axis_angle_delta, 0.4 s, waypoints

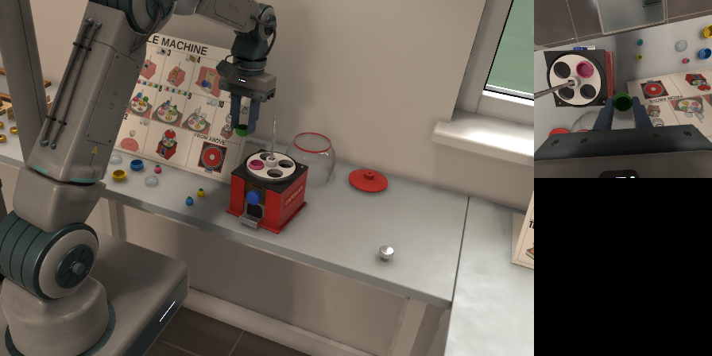R 136 515 165, -1 -9 -100, -100 9 0, 30. Base. Camera 535 -426 718, -28 78 -56, 92 38 7

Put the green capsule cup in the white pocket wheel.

position: 9.6 -0.2 2.9; rotation: 0.00 -0.01 -1.00 36.9; gripper: 2.5
base: 0.0 0.0 0.0
